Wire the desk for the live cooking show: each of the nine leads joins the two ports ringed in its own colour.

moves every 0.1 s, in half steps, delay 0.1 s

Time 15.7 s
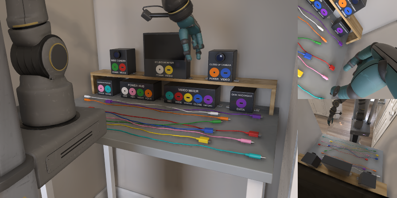C516 R532524429515597483568502573018t513518605i513560606m505536562e439452393

R539574606482506482500t500504500
R539576611482504482500t500501499i500496499
R541576613482502482500t500509497i501489497m500500499
R540578615482500482500t500502500i500499500m500501500
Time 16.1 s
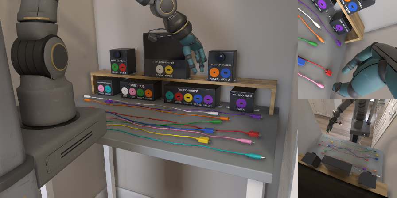C516 R537535444523594474570503571011t513522604i513555605m505536562e444452411

R540580615483498481500m500501500
R541580613482496482500m500500501
R537576610482492482500
R537572606484486483500
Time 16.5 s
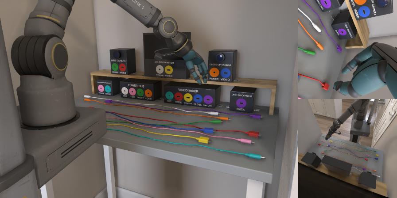C516 R545548462532588464570503571009t513524605i513554606m505537563e449462436

R532568599486480482500
R532564592488474482500
R530560585490468485500
R527556580489462487500
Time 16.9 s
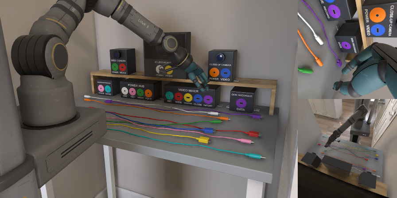C516 R551561480546580462561503579010t513524605i513555606m505537563e454478453

R526554576491456487500
R525552572491456487500
R527556568495462488500
R526560563496470491500
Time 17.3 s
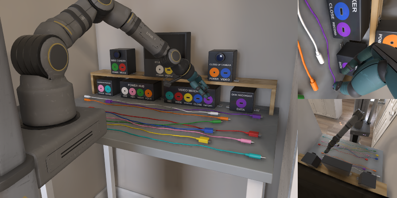C516 R556570492559575470541504591010t513524605i513555606m505537563e463486453

R523558552
R518548540
R511530526
R506516514500498500500
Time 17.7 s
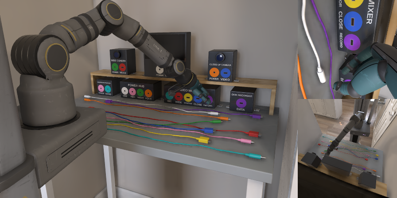C516 R559579500563573474534504594010t513524605i513555606m505537563e467495456

hold
hold
hold
R500504500
R499522496
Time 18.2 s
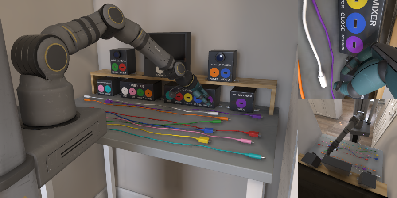C516 R560579501563573474534504594010t513524605i513555606m505537563e468496456

R498542493500502500500
R498550493
R499546496
R501532496
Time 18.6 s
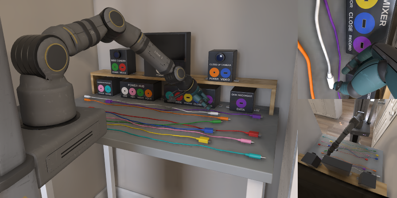C516 R559585500563573474534504594010t513524605i513555606m505537563e468500457

R503520497
hold
hold
R500502500
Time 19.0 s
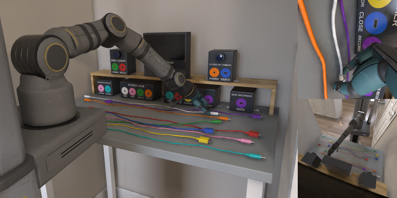C516 R560589499563573474534504594010t513524605i513554605m505537563e469503457

hold
Ri500501500
hold
hold
R500504500i500502500
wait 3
R502502501
R504500501i500502501
R506502502
hold
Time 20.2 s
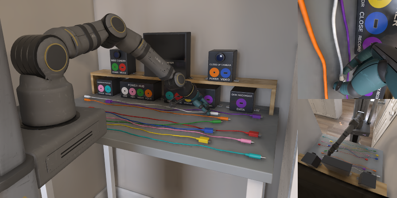C516 R560589500563573474534504594010t513524605i513554605m505537563e469504457

Ri500503501
R502504501
hold
hold
Ri499504500
R502502499
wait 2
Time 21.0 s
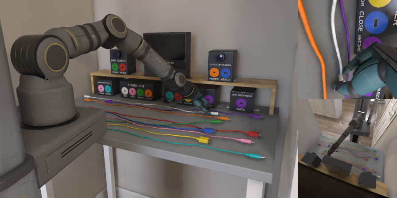C516 R560589500563573474534504594010t513524605i512556605m505537563e469504457

hold
R500502500t500504500i500499501
Rt500506500i501496500
Rt500506500i501495500
Rt500506500i501493500
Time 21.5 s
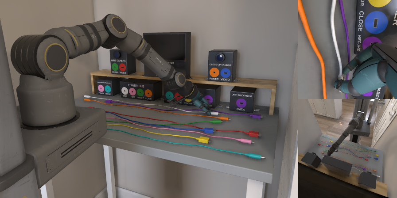C516 R560589500563573474534504594006t513527605i512555606m505537563e469504457

Rt500505500
Rt500505499i501492499
Rt499506500i501491499
Rt500504500i501493499
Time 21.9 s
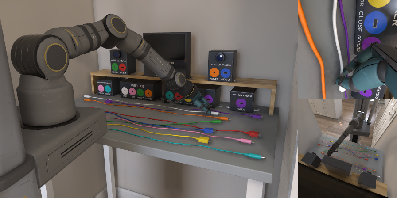C516 R560589500563573474534503594000t513533605i513550607m505537563e469504457

Rt500504498i501492497m500500499
Rt501508496i502489496m500500497
hold
R501500498t501510497i502489497m500500497
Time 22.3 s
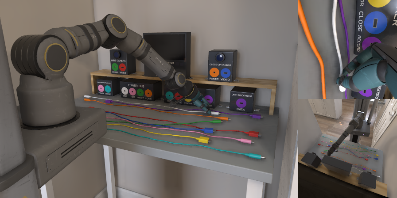C516 R560589500563573474534504594000t513534604i513549606m505537561e469504457

R501494498m500500497
R501482498i502489496
R501472498t501508497m500500497
R500468500t501506498i501492497
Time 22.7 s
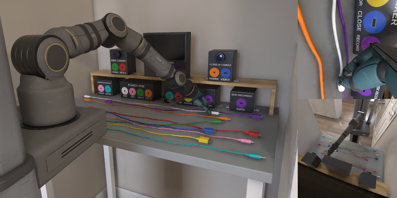C516 R560588500563573474534504594000t513533605i514548606m505537558e469503457

R500474500i501493498m500500498
R500480500
R500488500t500506498m500500501
hold
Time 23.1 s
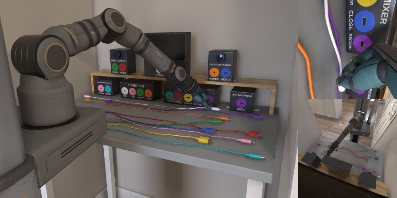C516 R560583500563573474534504594000t513533605i514548606m505537556e469499456

hold
hold
R492474485
R482450474501498498500
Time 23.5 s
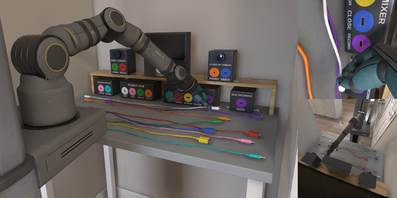C516 R560582499563573474534504594000t513532605i514548606m505537557e468498456

R471432477502490492500
R462428489504482485500
R457428506508472477500
R451430517510466474500
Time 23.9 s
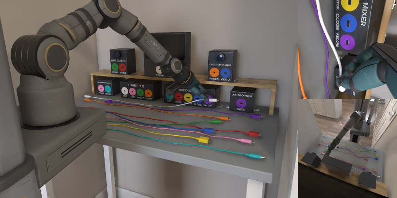C516 R556572497569570479528501596000t513532605i514548606m505537557e466488453

R450434523510462474500
R447438527507462475500
R444444528506460479500
R442452529505458481500
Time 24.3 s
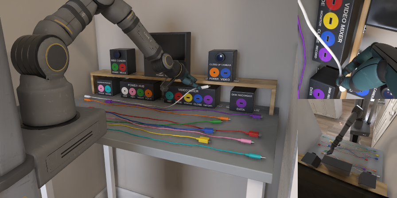C516 R546560502582558501504492600000t512532605i514548606m505537557e461476447

R439460531504456487500
R437466532501454490500
R433472533500452494500
R431474532499452496500t501508498i501492498
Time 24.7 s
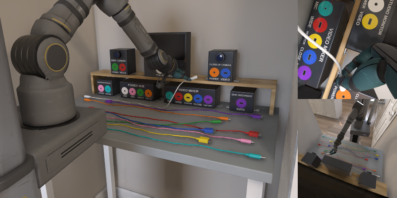C516 R537554507583552521481492598000t512532605i514548606m505537557e460472444

R430476534499450496500t501509497i501491497m500500499
R430478534497450495500i501490497m500500498
R432480535497450497500t501509497
R434480535494452498500
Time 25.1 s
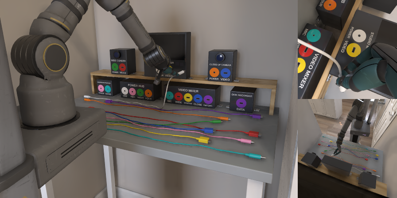C516 R524549514574550546451494587000t512533605i513547606m505537556e460468439

R438482536492454500500t501508498i502492497
R442484538489456503500
R445488541485458508500t501507498i501494498
R451490542482460514500m500500501
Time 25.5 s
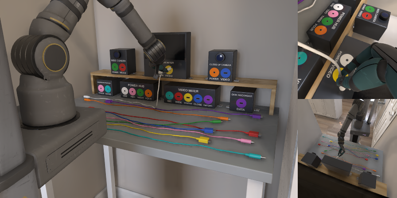C516 R513546521559554560430497571000t512532605i514547606m505537555e460467438

R455496543477462516500
R461500543472464517500m500500502
R468504547473468515500
R478508548475474514500
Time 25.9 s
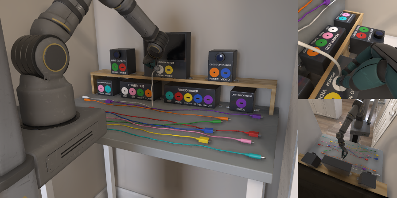C516 R505546529541567562417499555000t512533605i513548606m505537557e461471442

R492512543483484510500
R502514536490492506500
R507510525
R506506516
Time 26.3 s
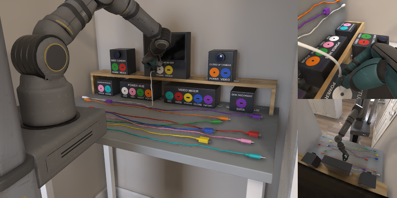C516 R504549535533573560413500549000t512533605i513548606m505537557e463477447

R504502507
hold
hold
hold
R503500505501504498500
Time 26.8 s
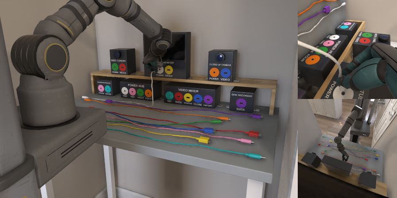C516 R505549536533573560413500549000t512533605i513548606m505537557e463478448

R506498510502506499500
R507498512
R507498512
R507500512500502500500
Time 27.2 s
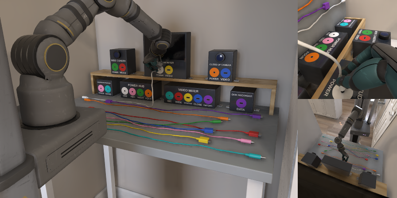C516 R505549538535572559414500551000t513533605i513548606m505537557e463479449

R509500513
hold
Rt500508498i501492498
R507500506i501491497m500500499
